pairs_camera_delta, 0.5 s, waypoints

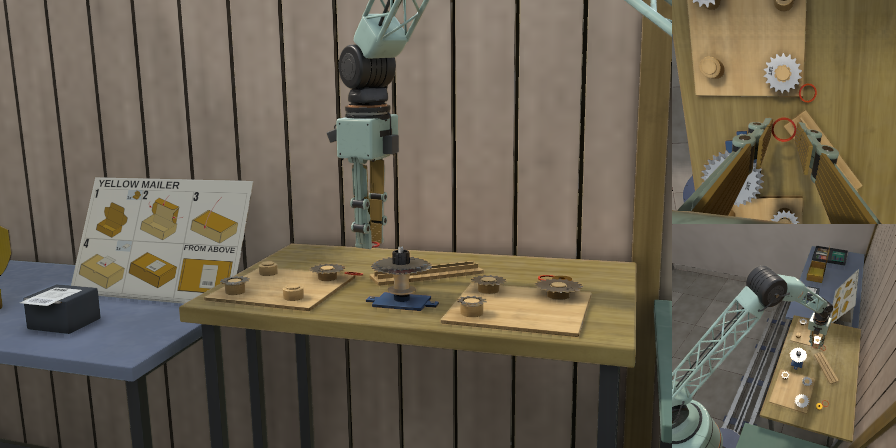R 69 20 1570, 3 97 23, 51 -21 83, 39. Base. Camera 463, -4 -98 -21

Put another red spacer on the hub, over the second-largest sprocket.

position x=+41 y=-16 z=-104 rotation rx=-1.3 ry=+5.3 rz=+0.5 grip=-10
